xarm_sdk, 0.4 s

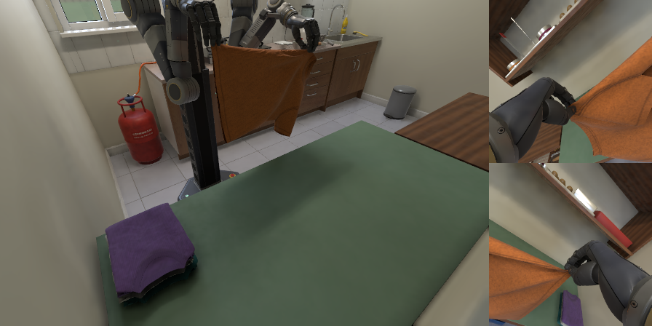R 421 -117 1243, 49 0 -87, 87 -1 49, 0, tips 13 55 118, 21 56 125, 2 61 125, -12 53 122, -28 55 109. L 421 258 1179, 49 0 -87, -87 0 -49, 0, tips 16 -45 122, 20 -60 126, 5 -58 126, -12 -51 122, -28 -53 109. Base. Camera 1045 -430 1354, -67 43 -61, 56 83 -2
right.set_servo_cartesian([421.1, -117.2, 1243.3, 150.7, 0.0, 89.5])
right.set_gripper_position(0)
right.move_thumb(13.1, 55.5, 117.9)
right.move_index(21.0, 55.8, 125.1)
right.move_middle(2.5, 60.5, 125.2)
right.move_ring(-12.2, 53.1, 121.6)
right.move_little(-27.7, 55.5, 109.2)
left.set_servo_cartesian([420.9, 258.5, 1178.7, -150.5, 0.2, -90.2])
left.set_gripper_position(0)
left.move_thumb(16.1, -44.7, 121.9)
left.move_index(20.3, -59.9, 126.1)
left.move_middle(5.2, -58.0, 125.6)
left.move_ring(-12.4, -50.7, 122.0)
left.move_little(-27.9, -53.2, 109.4)
base.move(0.0, 0.0, 0.0)

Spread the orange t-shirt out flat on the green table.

right.set_servo_cartesian([421.7, -117.2, 1217.6, 152.6, 0.0, 89.5])
right.move_thumb(20.7, 78.1, 102.7)
right.move_index(19.9, 33.7, 114.6)
right.move_middle(4.2, 48.9, 120.1)
right.move_ring(-12.2, 53.1, 121.7)
right.move_little(-27.6, 55.6, 109.3)
left.set_servo_cartesian([422.8, 258.3, 1153.1, -152.4, 0.2, -90.2])
left.move_thumb(21.6, -78.7, 100.8)
left.move_index(19.6, -33.3, 113.8)
left.move_middle(5.1, -44.8, 119.1)
left.move_ring(-12.5, -50.6, 122.0)
left.move_little(-27.8, -53.2, 109.4)
